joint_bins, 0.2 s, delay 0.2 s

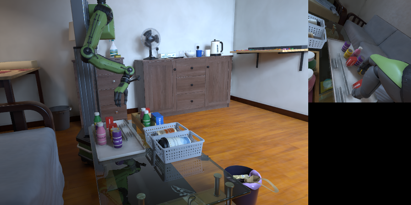R joints -26 30 96 -96 130, 166 -439 585, -6 -1 -100, -55 -83 4, 52, tips 15 13 124, 24 80 125, 7 80 125, -10 40 66. Torso joints 636. Base. Camera 236 -1749 903, 10 97 -24, 99 -11 -4

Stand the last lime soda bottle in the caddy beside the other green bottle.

128 128 128 128 128 139 128 128 128 128 128 128 128 128 128 128 128 128 128 128 128 106
